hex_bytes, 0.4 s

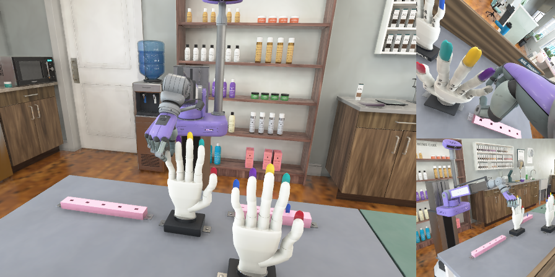R -112 296 668, 3 100 2, -31 3 -95, 8, tips 18 27 104, 18 68 105, 7 33 75, -8 29 68, -18 31 59. Base. Camera 1317, 1 32 95, 100 -3 0

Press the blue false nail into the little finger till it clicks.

88A7BD4E87957F87FEE518008008008047E98017FA81C84C7F481484A7FF813867800800800
